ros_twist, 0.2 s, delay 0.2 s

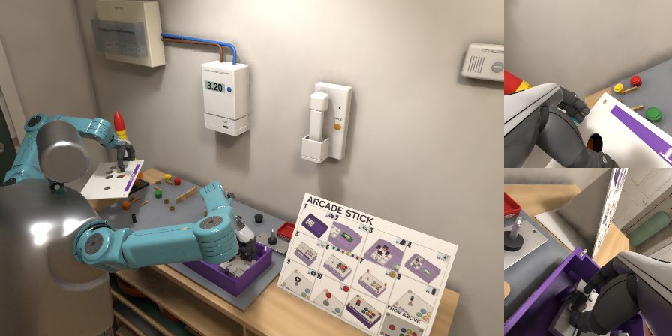R 466 -415 59, 0 0 -100, -2 -100 0, 21, tips 15 22 125, 15 72 126, 7 44 65. L 502 210 184, 3 2 -100, -88 -47 -4, 65, tips 16 -7 124, 21 -88 125, 4 -86 125. Base. Camera -236 -981 842, 71 53 -46, 60 -80 -1

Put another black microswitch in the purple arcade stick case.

right_twist: {linear: {x: 0.000, y: 0.000, z: 0.000}, angular: {x: 0.00, y: 0.00, z: 0.00}}
right_gripper: {position: 0.019}
right_thumb: {thumb_x: 0.000, thumb_y: 0.000, thumb_z: 0.000}
right_index: {index_x: 0.000, index_y: 0.000, index_z: 0.000}
right_middle: {middle_x: 0.000, middle_y: -0.003, middle_z: 0.013}
left_twist: {linear: {x: 0.000, y: 0.000, z: 0.000}, angular: {x: 0.00, y: 0.00, z: 0.00}}
left_gripper: {position: 0.050}
left_thumb: {thumb_x: 0.000, thumb_y: 0.000, thumb_z: 0.000}
left_index: {index_x: 0.000, index_y: 0.000, index_z: 0.000}
left_middle: {middle_x: 0.000, middle_y: 0.000, middle_z: 0.000}
cmd_vel: {linear: {x: 0.000, y: 0.000}, angular: {z: 0.00}}
